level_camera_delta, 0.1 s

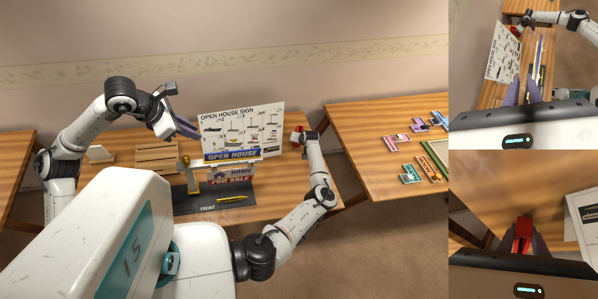R 429 978 625, 14 87 48, -96 0 28, 38. L -80 543 374, 50 84 22, 42 -1 -91, 21. Base. Camera 1008, 2 87 50, 100 -2 0

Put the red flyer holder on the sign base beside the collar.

R499474497499498499492 L500500500 B500500500
